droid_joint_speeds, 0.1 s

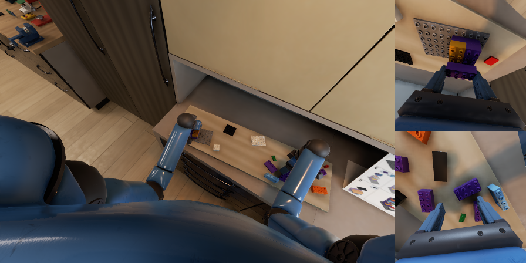R joints 24 8 98 0 -106 -71, 448 -377 822, 0 0 -100, -74 68 0, 76. L joints -10 4 102 -4 -76 7, 565 145 849, 50 -2 -87, 5 100 0, 62. Torso joints 686. Base. Camera 96 16 1596, 50 12 -86, 23 -97 0

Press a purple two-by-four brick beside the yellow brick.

[0.00, 0.00, 0.00, 0.00, 0.00, 0.00, 0.19, 0.01, -0.01, -0.08, 0.00, 0.09, 0.00, 0.45, 0.000, 0.000, 0.000, 0.00]
